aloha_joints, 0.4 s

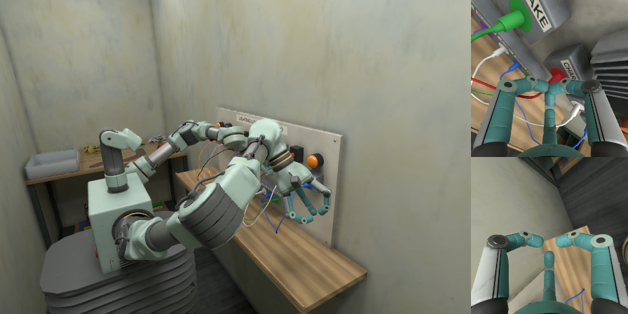R joints 157 56 -129 103 -140 134 40, 441 -478 284, 29 -51 -81, -40 70 -59, 22, tips 0 -19 133, 17 10 132, -17 9 132. L joints 121 4 -94 84 -134 98 50, 607 -62 239, 72 -3 -70, 70 -3 72, 1, tips 0 6 130, 9 -5 133, -8 -4 134. Torso joints 214. Base. Camera -5 -894 640, 45 84 -31, 88 -48 -4
[2.106, 0.075, -1.646, 1.473, -2.347, 1.712, 0.874, 0.01, 0.000, 0.006, 0.130, 0.009, -0.005, 0.133, -0.008, -0.004, 0.134, 2.745, 0.975, -2.252, 1.805, -2.440, 2.332, 0.706, 0.16, 0.000, -0.019, 0.133, 0.017, 0.010, 0.132, -0.017, 0.009, 0.132, 0.214, 0.000, 0.000, 0.000]

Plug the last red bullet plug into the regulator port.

[2.106, 0.075, -1.646, 1.473, -2.347, 1.712, 0.874, 0.17, 0.000, 0.020, 0.133, 0.018, -0.010, 0.132, -0.018, -0.010, 0.133, 2.745, 0.975, -2.252, 1.805, -2.440, 2.332, 0.706, 0.16, 0.000, -0.019, 0.132, 0.017, 0.009, 0.132, -0.017, 0.009, 0.132, 0.214, 0.000, 0.000, 0.000]
